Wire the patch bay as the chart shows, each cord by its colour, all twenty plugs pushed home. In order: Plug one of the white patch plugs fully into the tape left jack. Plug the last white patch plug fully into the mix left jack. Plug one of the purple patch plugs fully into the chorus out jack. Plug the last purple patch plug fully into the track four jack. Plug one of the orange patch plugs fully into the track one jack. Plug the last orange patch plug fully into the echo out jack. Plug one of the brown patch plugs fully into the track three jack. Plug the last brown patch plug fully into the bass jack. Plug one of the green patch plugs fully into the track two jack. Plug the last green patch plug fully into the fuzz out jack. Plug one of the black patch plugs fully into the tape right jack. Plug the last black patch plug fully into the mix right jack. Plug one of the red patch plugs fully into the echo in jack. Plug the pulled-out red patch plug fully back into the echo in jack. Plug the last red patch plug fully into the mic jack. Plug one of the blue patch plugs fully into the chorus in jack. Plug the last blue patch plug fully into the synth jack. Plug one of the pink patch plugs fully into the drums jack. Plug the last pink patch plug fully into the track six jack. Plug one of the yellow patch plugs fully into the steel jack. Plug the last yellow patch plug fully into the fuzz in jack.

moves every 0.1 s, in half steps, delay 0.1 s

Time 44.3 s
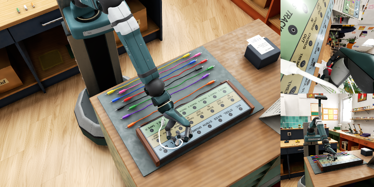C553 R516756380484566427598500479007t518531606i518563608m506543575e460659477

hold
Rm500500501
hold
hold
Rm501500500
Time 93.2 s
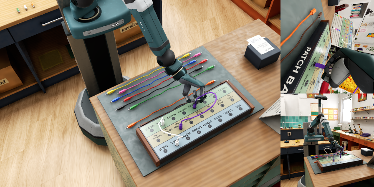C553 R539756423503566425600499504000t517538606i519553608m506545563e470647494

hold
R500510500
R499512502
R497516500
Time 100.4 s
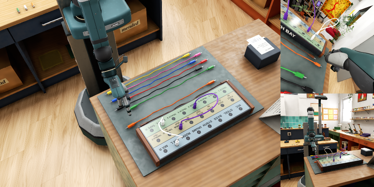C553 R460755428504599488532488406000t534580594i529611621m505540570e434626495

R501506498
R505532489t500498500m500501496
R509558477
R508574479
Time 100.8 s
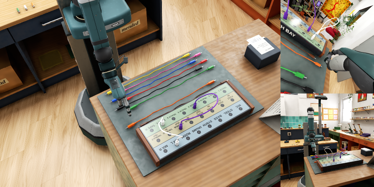C553 R461759427504599488532488406000t533578594i529610621m505540564e436631490

R506572487
R505560493
R502550497
R501536498
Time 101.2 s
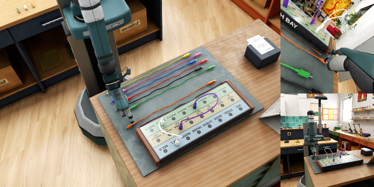C553 R462773424504599488532488406000t532578594i529610621m505541564e439641480

R500524500
R497510505
R492504514
R488502524
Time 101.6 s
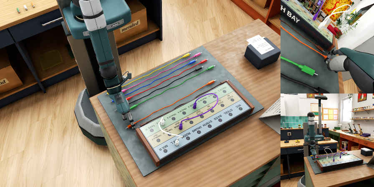C553 R462778425504599488532488406000t532578594i529610621m505541564e440644478

R485500528
R481500533500502500500
R481500533
R481500533
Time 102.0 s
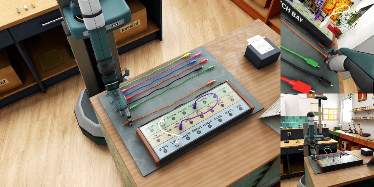C553 R458778431504599488531487406000t532578594i529610621m505541564e439642479

R484500530
R492492519
R497480505
R500462497
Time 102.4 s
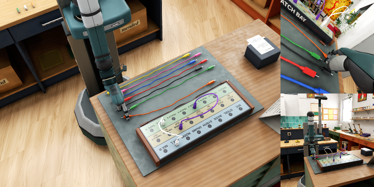C553 R456777436504599488531487406000t532578594i529610621m505541564e438640481

R500444500
R499424502
R498418503
R498446503
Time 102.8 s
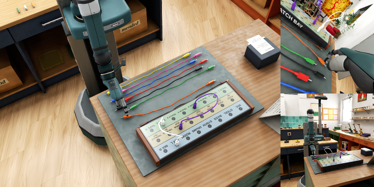C553 R456764436504599488531487406000t532578594i529610621m505541564e434628492

R500480500
hold
hold
hold
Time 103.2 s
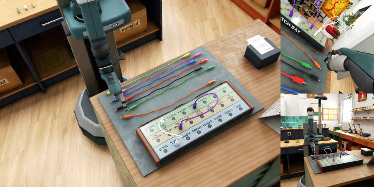C553 R456759436504599488531488406000t532578594i529610621m505541564e433627495

Rt500494508i498499500m500500501
Rt497470526i494498502m500500503
Rt491441532i491497502m501502507
Rt487424521i491496502m501501507
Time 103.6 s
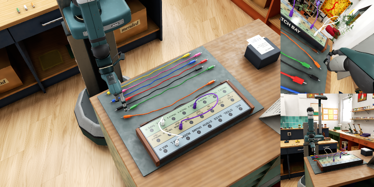C553 R456759436504599488531488406009t530551619i523609623m506541567e433627495

Rt485438505i492497501m501501505
Rt490462496m500502504
Rt495484496i498499500
hold
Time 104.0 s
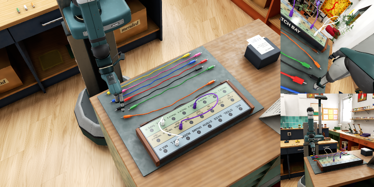C553 R456759436504599488531488406068t516491624i515605624m506543573e433627495

R500494500501502498500t500507501i500495501
R498468499501504496500t500512501i500487501
R502440501500508493500t500513501
R523422509504508488500t500510497i500493498
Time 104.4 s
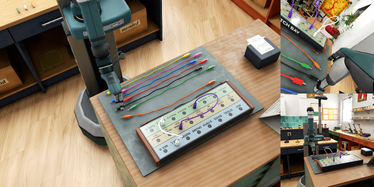C553 R456755436505599488528487405056t516498625i515593627m506544574e431623500

R552422517504504483500t500510491i500492489
R586440524505498482500t500513483i500488482
R613462531505492482500i501490484
R628480534508488481500t500511490i501491492
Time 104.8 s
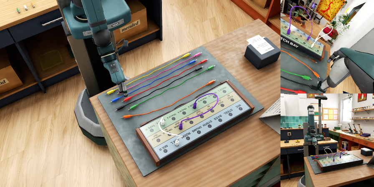C553 R472740441518598492526487404031t516515610i516578609m506544574e432617513

R633488537508488481500t501511496i501490498
R634494539508488481500t501510499i501492500
R636498540510488483500t501507500i501495500
R636502540512490484500t500499500i500498499
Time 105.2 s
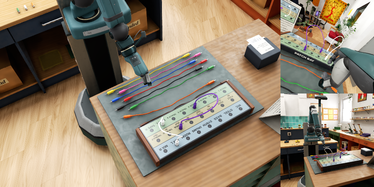C553 R499738448530595500533489406015t517526607i517568608m506544574e440619513

R636504540512490484500t500503497i501491496m500500498
R636508540512492484500t500500499i500498500m500500501
R634514539512494484500t500502500i500501501m500500501
R632524539513494485500t501507499i501495499m500500499
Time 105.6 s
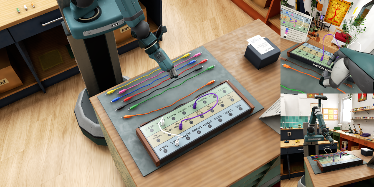C553 R524739455539592509537493407012t517527605i518564606m506543574e452624511

R627534538512496486500t501501501i500501501m500501500
R611560534512498486500t500499501m500500501
R589584526511500488500m500500501
R553598515507502493500
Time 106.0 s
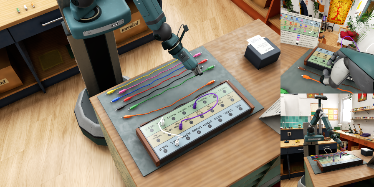C553 R548748462546587518538498408011t518529606i518565608m506544574e468636508

R518596505503502495500
R500578503
R497558500501502498500
R498532499
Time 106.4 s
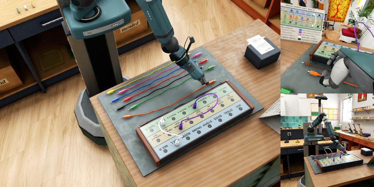C553 R553767463549585519537500407012t517528607i518566608m506544574e477648503

hold
hold
hold
R528506512500496500500
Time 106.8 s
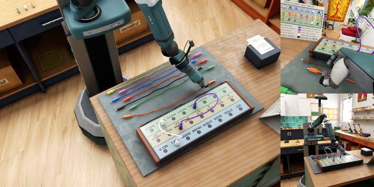C553 R553768463549585519537500407012t517528607i518566608m506544574e477649503

R552512524500492500500
R542522520500492500500
R516528509
R506532502
